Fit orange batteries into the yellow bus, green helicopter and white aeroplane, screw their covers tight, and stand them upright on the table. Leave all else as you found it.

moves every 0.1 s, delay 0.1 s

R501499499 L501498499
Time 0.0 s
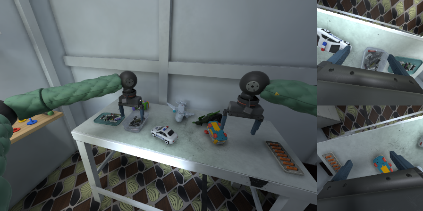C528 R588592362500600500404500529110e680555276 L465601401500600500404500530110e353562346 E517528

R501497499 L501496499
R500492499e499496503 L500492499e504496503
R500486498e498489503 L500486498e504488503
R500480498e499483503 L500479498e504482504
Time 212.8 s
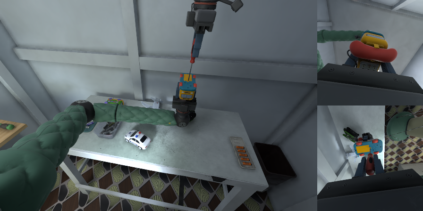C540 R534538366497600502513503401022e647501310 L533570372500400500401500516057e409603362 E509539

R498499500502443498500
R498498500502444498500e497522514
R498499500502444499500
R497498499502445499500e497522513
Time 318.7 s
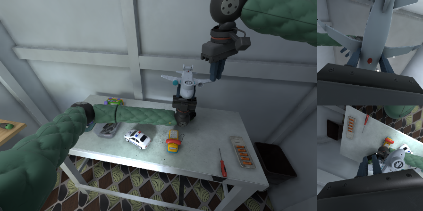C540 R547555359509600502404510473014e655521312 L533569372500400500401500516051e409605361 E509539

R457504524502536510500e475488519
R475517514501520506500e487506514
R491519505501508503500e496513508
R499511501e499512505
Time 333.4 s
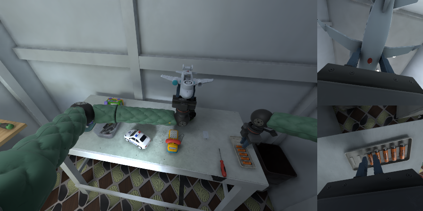C540 R624666357500600500489500401017e690565260 L532569372500400500401500516051e408605361 E509539

R499505499
R499502498500500500497
R499499499500500500497
hold
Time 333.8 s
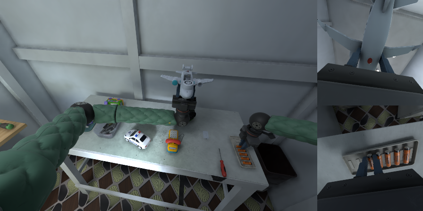C540 R624669357500600500489500401017e690565260 L532569372500400500401500516051e408605361 E509539

R499498499500500500497
hold
R499498499500500500497
R499498500500500500497
R499498500500500500497
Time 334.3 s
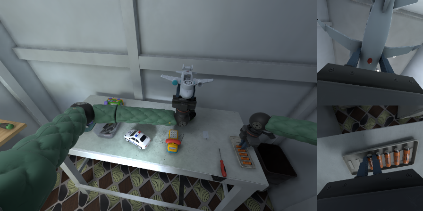C540 R624669357500600500489500401014e690565260 L532569372500400500401500516051e408605361 E509539

hold
R499498499
R499498499500500499497
hold
hold
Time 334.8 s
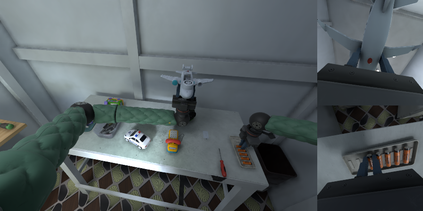C540 R624669357501600500489500401013e690565260 L532569372500400500401500516051e408605361 E509539

R499484499e499495504
R497467499500501500500e501488500
R493451500500505500500
R488442501500510500500
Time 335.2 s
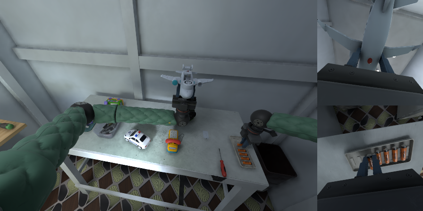C540 R624660357500600500487500401013e691561258 L532569372500400500401500516051e408605361 E509539

R483438502500514501500
R481436503500517501500e498484508
R479436502500518500500e497481511 Le504500501
R479438502500518500500e496483513
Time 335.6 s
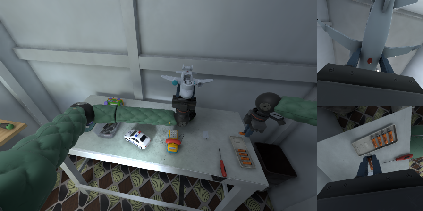C540 R617634358500600500466500406013e691554259 L532569372500400500401500516051e408606362 E509539

R479437502500518500500e496483513
R480438503500518500500e495481515
R479437503500518501500e493480517
R479436503500518501500e492478518
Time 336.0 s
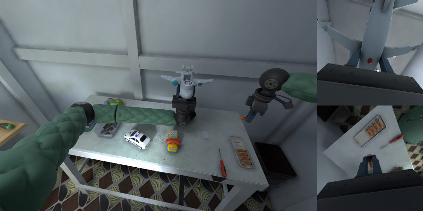C540 R608607360500600501442501419013e689545263 L533569372500400500401500516051e408605362 E509539

R480437502500518500500e491479519
R479436502500518500500e490477520
R479439502500517500500e489476520
R478438502500518501500e487474521
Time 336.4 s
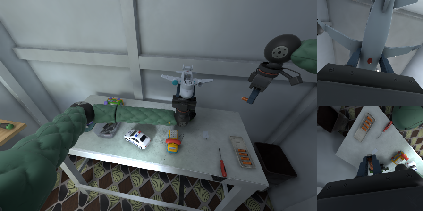C540 R600580361499600501422500437013e686534269 L533569372500400500401500516051e408605362 E509539

R476439503500519501500e485473523
R470442504500520500500e481472528
R457457506500520500500e476474536
R445474508500520501500e471476542
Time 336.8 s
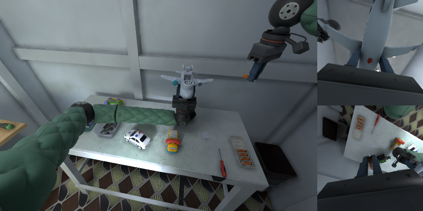C540 R589556363499600502407500462013e678522280 L533569372500400500401500516051e408605362 E509539

R438489510500519500500e468479545
R435499510500519500500e464483547
R434503510501519501500e462486546
R437503509501518501500e461487543
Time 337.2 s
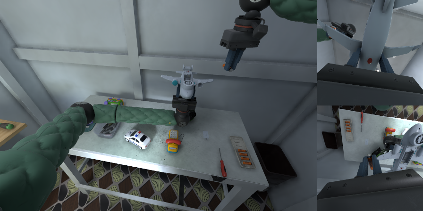C540 R563552367500600502400500490013e664512297 L533569372500400500401500516051e409605361 E509539

R437505508501517501500e457487543
R442509508501516501500
R461516505500511500500
R481522502500505500500
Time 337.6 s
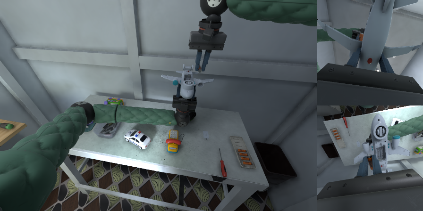C540 R538556371499600503401499515013e649507312 L533569372500400500401500516051e409605361 E509539

R495515500
hold
hold
hold
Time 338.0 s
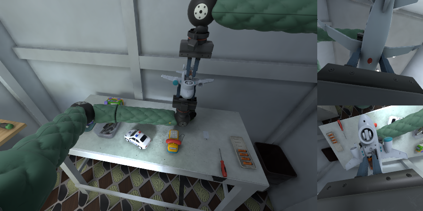C540 R535561372499600503401499517013e648509314 L533569371500400500401500516051e409605361 E509539

hold
hold
hold
R499499499
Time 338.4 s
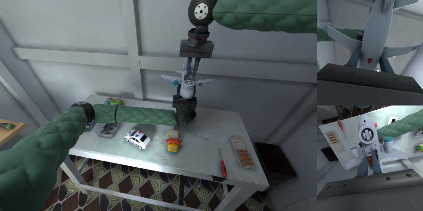C540 R535561372499600503401499517013e648509314 L533569372500400500401500516051e409605361 E509539

hold
hold
R499501499
R499504500
R499505500
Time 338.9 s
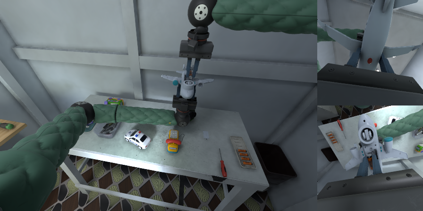C540 R535563372499600503401499517013e648510314 L533569372500400500401500516051e409605361 E509539

R499504499
R499502499
hold
hold
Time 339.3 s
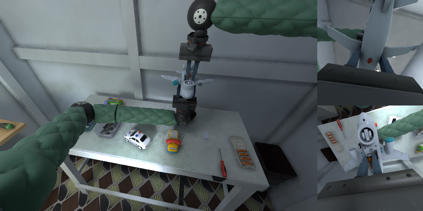C540 R535564372499600503401499517013e648511314 L533569372500400500401500516051e409605361 E509539

hold
R499498499500499500506
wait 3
R499497498
R499494498
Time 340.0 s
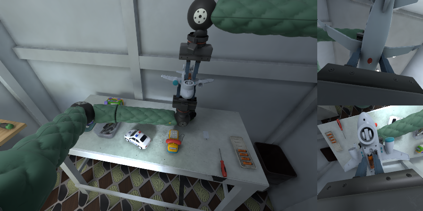C540 R535564372499600503401499516019e648511314 L533569372500400500401500516051e409605361 E509539

R499491499
R499490499e496497502
R498493500500500500481
R497496503
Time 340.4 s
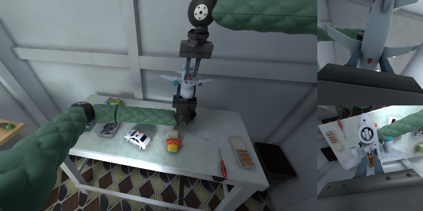C540 R535561372499600503401499516019e648508314 L533569372500400500401500516051e409605361 E509539

R497499505
R497501505
R497504503
R498506500
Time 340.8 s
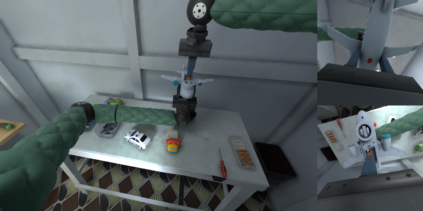C540 R534562374499600503401499516000e647509315 L533569372500400500401500516051e409605361 E509539

R499506499
R499505500
R499505501
R499504501
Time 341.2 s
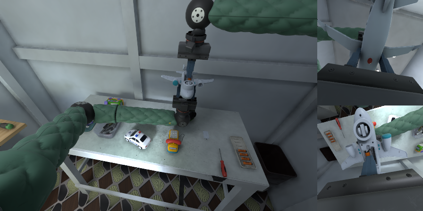C540 R534565375499600503401499516000e647511316 L533569372500400500401500516051e409605361 E509539

R500503501
R500503501
R499503500
R499503498
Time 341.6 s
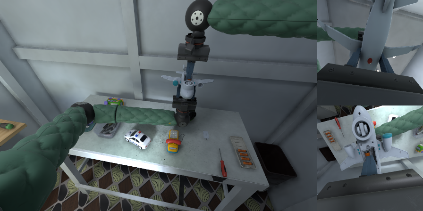C540 R534566375499600502401499516000e647511316 L533570372500400501401500516051e409605361 E509539

R499503497
R499503497
hold
hold
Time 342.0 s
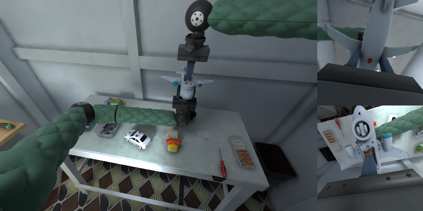C540 R534566375499600503401499516000e647511316 L533570371500400500401500516051e409605361 E509539

hold
hold
R499489498
R502477496500501500517
R516472492500506500500e509491488
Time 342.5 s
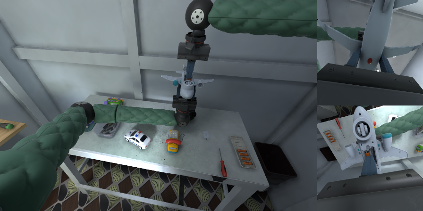C540 R535562374499600503401499517000e647510315 L533569372500400500401500516051e409605361 E509539

R533476488500511500500e521494477
R548489484500515500500e532504469
R555502483500517500500e537513466
R559509483500518500500e539516462
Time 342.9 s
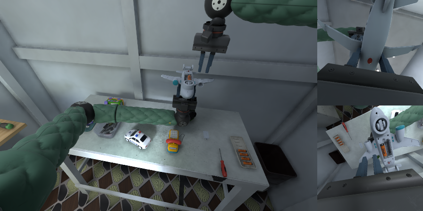C540 R553557369500600503407499537017e661509301 L533569372500400500401500516051e409605361 E509539

R556511483499518500500e535517463
R551519484499518500500e532521465
R544529486500519500500e527523469
R536540488500519500500e522526476
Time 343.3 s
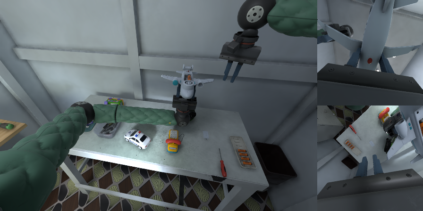C540 R576566363500600503421498561017e675517284 L533569372500400500401500516051e408605362 E509539

R530549490499519500500e518528482
R526553492499518500500e514528487
R525554492500518500500e513527486
R524553491500518500500e512526486
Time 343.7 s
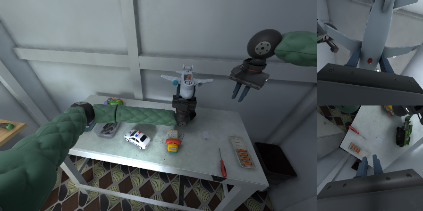C540 R588589359500600502440499580017e683528274 L533569372500400500401500516051e408605361 E509539

R525553491500518500500e510525487
R524551492500517500500
R524552491500517500500
R525553491500518500500
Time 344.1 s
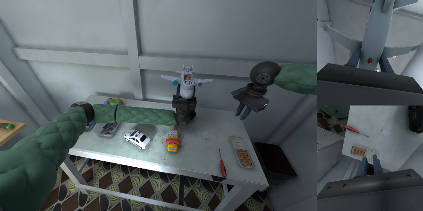C540 R600613356500600501464499593017e688539267 L533569372500400500401500516051e408605362 E509539

R525552492500518500500e506521489
R524552492500518500500e504518492
R524551492500518500500e504521492
R524551492500517500500e503519494
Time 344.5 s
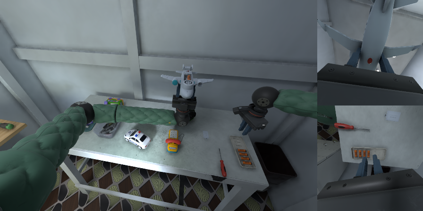C540 R611637353500600501491499600017e691548260 L533569372500400500401500516051e408605362 E509539

R523549492500516500500
R518538494500513500500
R513526495500509500500
R505512497500505499500
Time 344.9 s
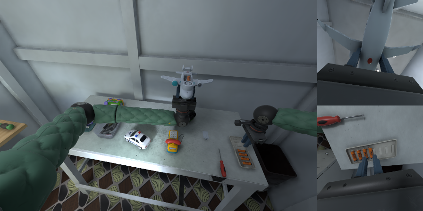C540 R619655350499600500510500599017e692555257 L532570372500400500401500516051e408605361 E509539

R501503499
hold
hold
hold
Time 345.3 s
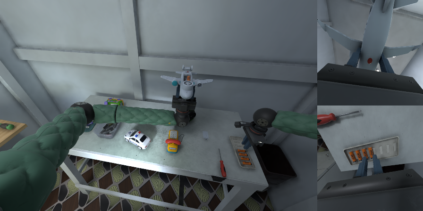C540 R620656350500600500512500599017e692555257 L532570372500400500401500516051e408605362 E509539

hold
hold
R499498499
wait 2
R498508501
R496519502
R496525502500499501500e495508517
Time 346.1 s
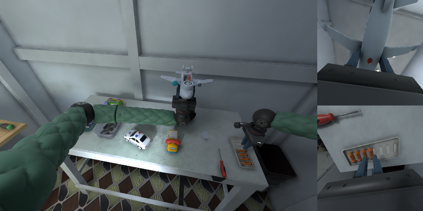C540 R619660351500600500512500599017e691557259 L532570372500400500401500516051e408605362 E509539

R497523502e495508515
R498518501e495508514
R498511499e496506511
R499505498e497504508
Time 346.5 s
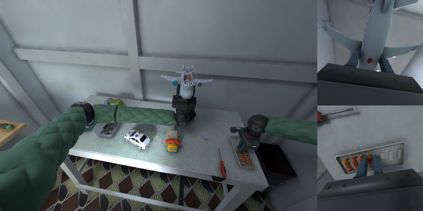C540 R618669351499600500511500599017e690559262 L532569372500400500401500516051e408605361 E509539

hold
R499498500
R499499499500500499497
hold
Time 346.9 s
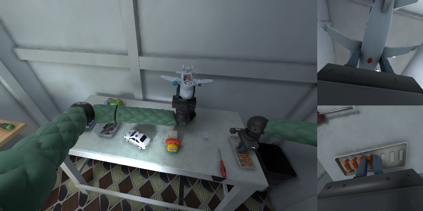C540 R618669351500600500511500599017e690559263 L532569372500400500401500516051e408605362 E509539

hold
R499498500501500500497
hold
R499498499500500500497
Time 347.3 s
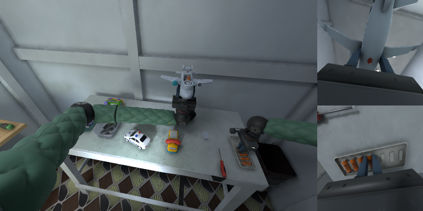C540 R618669351500600500511500599014e690559262 L532569372500400500401500516051e408605362 E509539

R499498499500500500497
R499498499500500500497
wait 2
R499484499500500500497
R497467500500499500500
R493452501500495500500e501485499 Le504501501
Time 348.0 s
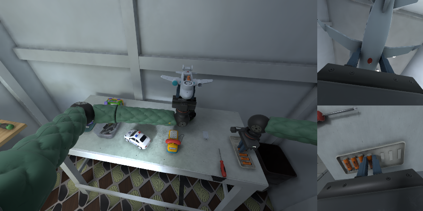C540 R618663351500600500511500599013e691557260 L532569372500400500401500516051e408605361 E509539

R488443502500491500500e499481502
R484438503500487499500e498482505
R482438503500484499500e497482507
R480437503500483500500e496480509
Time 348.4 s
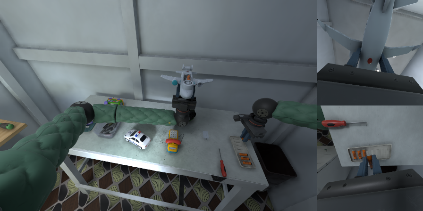C540 R612637353500600501492499600013e691548259 L532569372500400500401500516051e408605362 E509539

R480437504500484500500e495481511
R480436504500484500500e493477514
R480437504500483499500
R480437504500483499500
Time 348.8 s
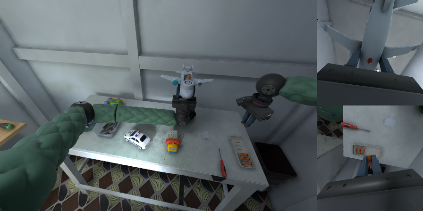C540 R604610355500600501468499595013e689538262 L533569372500400500401500516051e408605362 E509539

R480438503500484500500
R479436503500483500500e489474517
R480437504500483500500
R479436504500483500500
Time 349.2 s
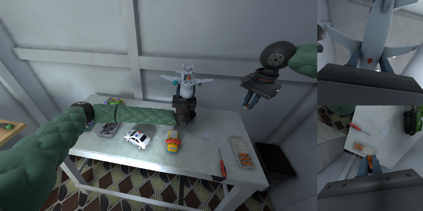C540 R596584357500600502445499583013e685528267 L533569372500400500401500516051e408605362 E509539

R480438504500484499500e487477519
R476439505500483499500e483473523
R471445506500483500500e481475526
R459458508500482500500e475477535
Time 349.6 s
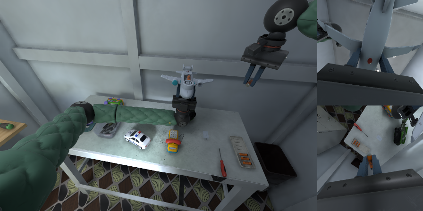C540 R586558359500600502425499567013e679516275 L533569372500400500401500516051e408605362 E509539

R447474511500481499500e469479544
R439490514500482499500e465485550
R436499515500483500500e462490552
R437503514501483500500e461493549
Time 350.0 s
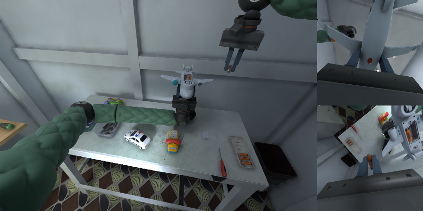C540 R562552365501600502410500544013e665508294 L533569372500400500401500516051e409605361 E509539

R436503513501483500500e458495549
R437506513501484500500e456499548
R443509512501486500500e459503543
R461516508500490500500e472509531
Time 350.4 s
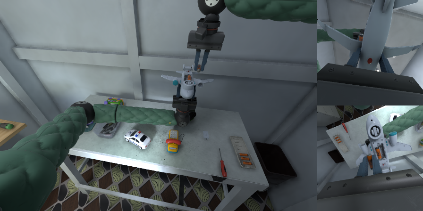C540 R536555371501600503402500521013e648505312 L533569372500400500401500516051e409605361 E509539

R482521503500495501500e487513518
R496515500
hold
hold
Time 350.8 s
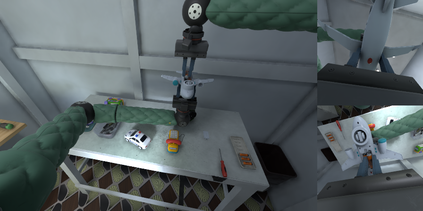C540 R531562372500600503401499517013e645508316 L533569371500400500401500516051e409605361 E509539

hold
hold
hold
hold
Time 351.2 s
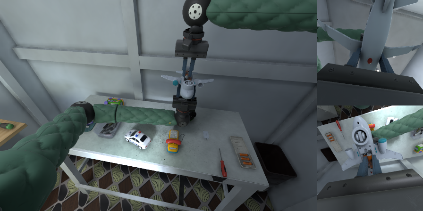C540 R531562372500600503401499517013e645508316 L533569372500400500401500516051e409605361 E509539

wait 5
R499499498
hold
hold
hold
R499501499
